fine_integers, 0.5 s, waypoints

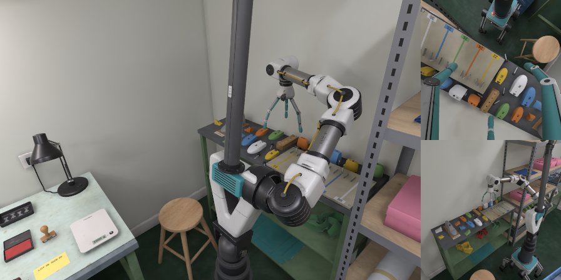R 537 175 213, 0 0 -100, 0 100 0, 175, tips 0 -96 200, 83 48 200, -83 48 200. Base. Camera -438 -535 813, 51 70 -49, 77 -63 -9
53670,17535,21252,0,-31398,-27,17490,0,-9617,19958,8319,4795,19963,-8319,4795,19963,0,0,0

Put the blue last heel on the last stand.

53685,17487,21277,0,-31398,-27,11612,0,-6202,20584,5274,3053,20631,-5274,3053,20631,0,0,0
